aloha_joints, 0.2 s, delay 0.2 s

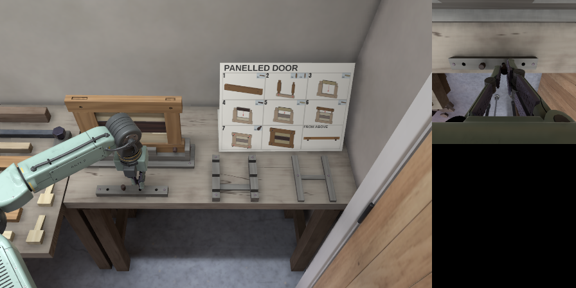R joints -33 104 90 97 -103 -87 126, 733 -150 75, 3 -1 -100, -18 -98 0, 11. Torso joints 618. Base. Camera 105 -246 1078, 58 -13 -81, -18 -98 2
[-0.579, 1.816, 1.569, 1.701, -1.789, -1.520, 2.204, 0.09, 0.618, 0.000, 0.000, 0.000]

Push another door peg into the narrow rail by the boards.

[-0.602, 1.889, 1.557, 1.870, -1.588, -1.368, 2.025, 0.00, 0.619, 0.000, 0.000, 0.000]
